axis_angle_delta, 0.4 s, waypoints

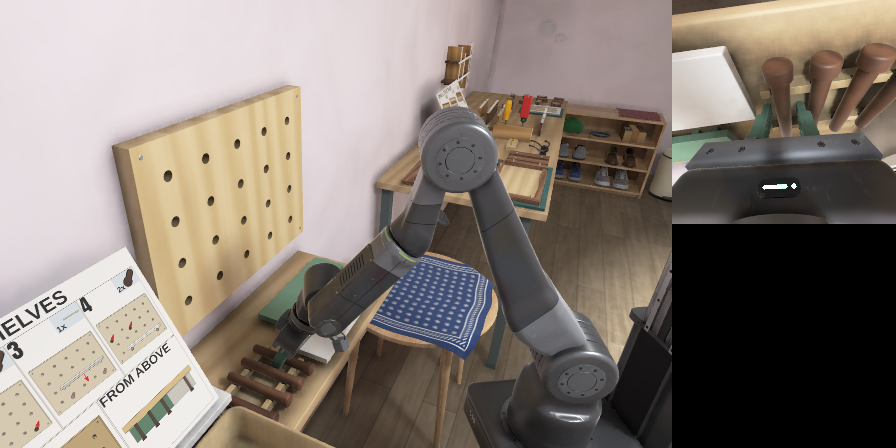R 556 -198 23, 38 -16 -91, 54 84 8, 34. Base. Camera 544 546 743, -12 -87 -47, -99 12 2

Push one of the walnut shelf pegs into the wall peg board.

position: 0.0 0.0 0.1; gripper: 0.0
base: 0.0 0.0 0.0
